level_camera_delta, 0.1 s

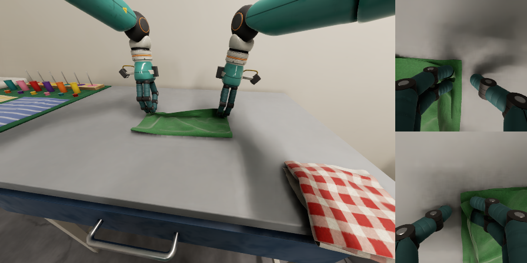R 85 197 421, -15 99 1, -7 0 -100, 23, tips 0 -21 146, 12 20 147, -12 19 146. L -166 198 446, 5 99 -15, 10 15 98, 23, tips 0 21 146, 12 -19 147, -12 -19 147. Base. Head 9 34. Camera 983, 0 57 82, 100 0 0

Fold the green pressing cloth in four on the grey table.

R501488511507500499501t500500500i500500500m500501500 L495488510506500503501t500500500i500499501m500499500 B500500500 E500500
